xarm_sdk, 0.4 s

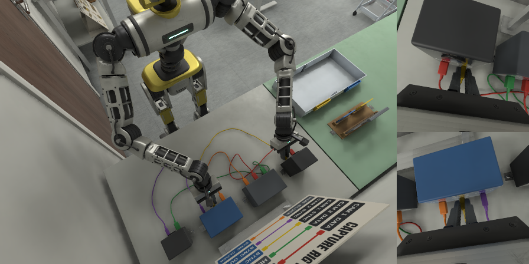R 601 -170 51, 50 -1 -86, -1 -100 0, 11. L 609 218 51, 50 0 -86, -1 -100 0, 11. Base. Camera 640 -233 926, -36 19 -91, 53 85 -3
right.set_servo_cartesian([601.2, -169.8, 50.7, -180.0, -30.3, -0.9])
right.set_gripper_position(84)
left.set_servo_cartesian([609.0, 217.7, 51.4, -179.9, -30.2, -0.5])
left.set_gripper_position(84)
base.move(0.0, 0.0, 0.0)

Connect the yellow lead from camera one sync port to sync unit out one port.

right.set_servo_cartesian([586.7, -170.2, 72.4, -180.0, -30.3, -0.8])
right.set_gripper_position(177)
left.set_servo_cartesian([594.0, 217.3, 72.3, -179.9, -30.1, -0.5])
left.set_gripper_position(176)
base.move(-0.5, 0.0, 0.0)
